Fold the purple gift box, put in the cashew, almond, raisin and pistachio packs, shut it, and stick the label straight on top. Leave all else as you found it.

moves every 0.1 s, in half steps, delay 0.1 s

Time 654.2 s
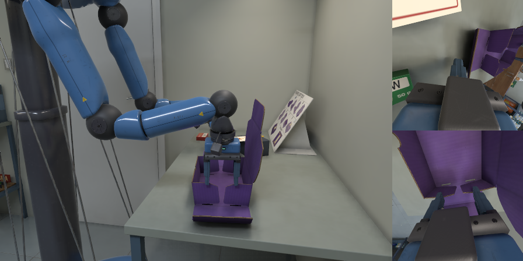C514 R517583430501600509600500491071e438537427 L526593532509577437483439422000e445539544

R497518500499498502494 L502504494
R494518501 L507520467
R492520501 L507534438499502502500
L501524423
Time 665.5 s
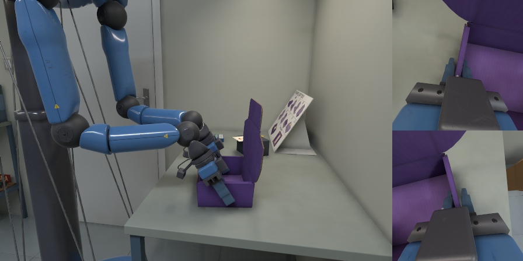C514 R524597428553583484486490401021e414543430 L528597489554584508498511401018e430542528

R493540499496506499495
R494532498495506496488
R496532499495506496500
hold
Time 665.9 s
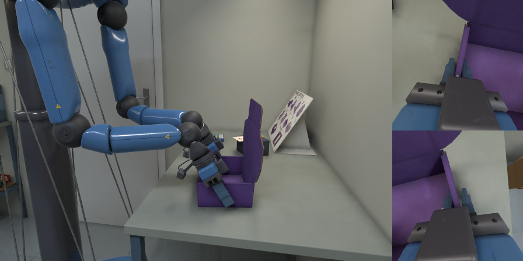C514 R524598428551584483485490402021e415543430 L528597489554584508498511401018e430542528

L505512504503498500500
R496532499497504495495
hold
hold
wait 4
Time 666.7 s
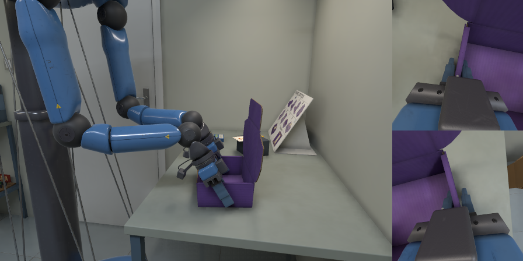C514 R524598428551584484485490402021e415543430 L528597489554584508498511401018e430542528

R497532500494504495510 L503512505503498500510
R497532500494504495507
hold
hold
L505510504
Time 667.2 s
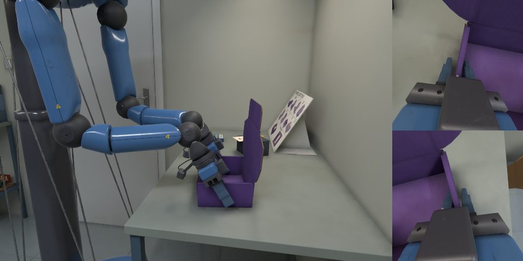C514 R524598428551584483485490402021e415543430 L528597489554584509498511401028e430542528

hold
hold
hold
R500520500497506495512 L509506502501500498512
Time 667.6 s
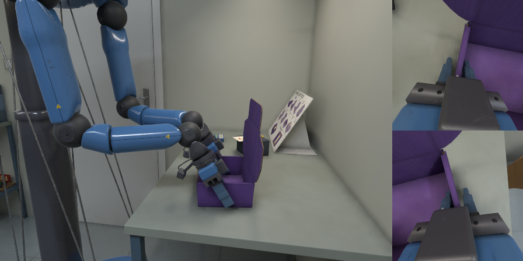C514 R524598428551584483485489402028e415543430 L528597489554584509498512401028e430542528

R506500499 L518500500
R508474499496504492500 L523480498498502499500
R510444498 L514450499
R500430497501500498520 L499432502497502503520
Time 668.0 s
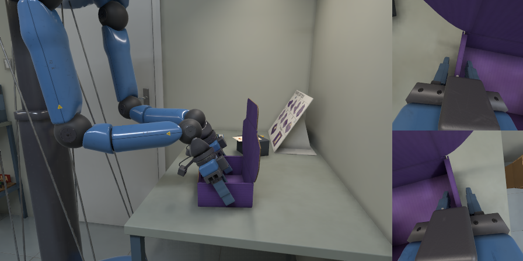C514 R525594428552584482484489402040e415543430 L531594489554584508497511401040e431542527

R486434499509496508500 L486434504492504509500
R481440498516492513500 L482440503487508516500
R484444497517490514500 L483444505485508519500
R490458500512494510500 L490458502489506514500
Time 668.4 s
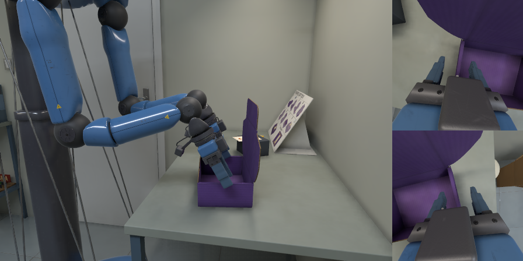C514 R522579428547588491488496401060e415543429 L528579489547588500492504400060e432542528

R494482501506498505500 L497482500495504506500
hold
R500500500
hold
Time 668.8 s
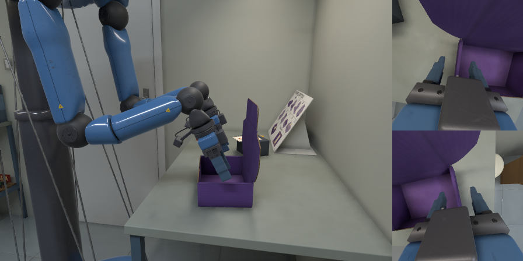C514 R521576428544590496490500400060e417542429 L527576490543590496490500401060e433542528

hold
hold
R500502500 L499502502
R498502499
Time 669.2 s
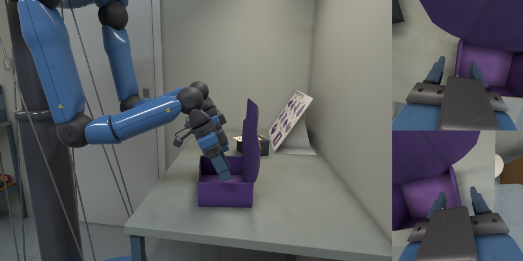C514 R521575428544590495490500400060e417542429 L527576490543590496490500401060e433542528

hold
hold
hold
L499500543500474500520
L496500587499450502500
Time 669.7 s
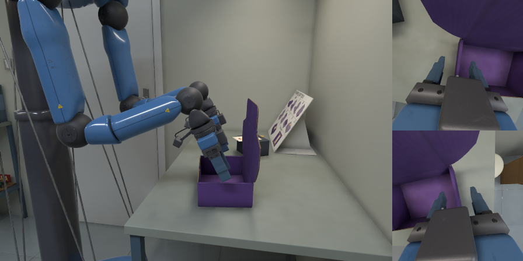C514 R521576428544590495490500400060e417542429 L527576490543590496490500401060e433542528

L493500603499442502500
L494500606500442500500
L492500605502440501500
L492500602500440503500
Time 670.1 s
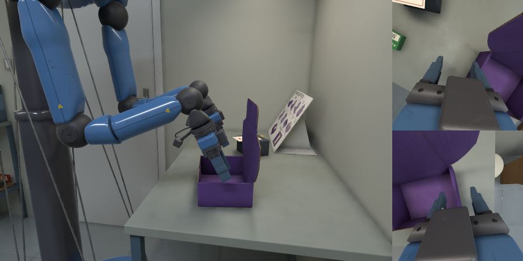C514 R521576428544590495490500400060e417542429 L526576511541590512530499405076e430542531

L493498600500442500500
L493500600500442500500
L490500600500440503500
L490498600500442503500
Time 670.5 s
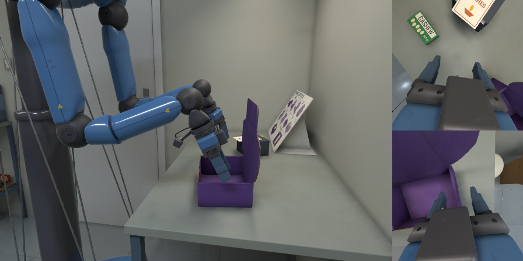C514 R521576427544590496490500400060e417542429 L525576533531591528569499427080e431542533

L490498600502442501500
L492500599500442500500
L490500598500442500500
L491498590502446501500
